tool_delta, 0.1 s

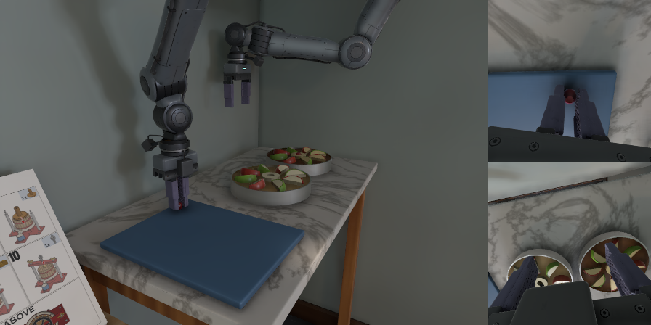R -21 121 1100, 0 100 0, 50 0 87, 94. L -158 319 723, 0 100 0, 68 0 73, 17. Base. Camera 351, 0 29 96, 100 0 0

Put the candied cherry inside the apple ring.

R500500500 L500501481500500500499
